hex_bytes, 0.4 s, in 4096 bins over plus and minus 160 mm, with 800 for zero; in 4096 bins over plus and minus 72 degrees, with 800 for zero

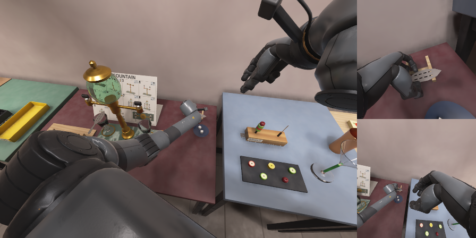R 167 212 285, -29 95 13, 45 1 89, 24, tips 17 26 124, 25 67 125, 6 67 125, -13 41 67. L 113 724 615, 27 96 0, 4 -2 -100, 15, tips 18 -24 108, 26 -67 109, 6 -44 70, -13 -40 61. Camera 735, 0 78 63, 100 0 0

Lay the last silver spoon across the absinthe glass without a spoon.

800800800800800800BF780080080080080080080080080080080080083280174A800800800E0D7F98138018017FC80A8007FF7EC7FF7F37F9
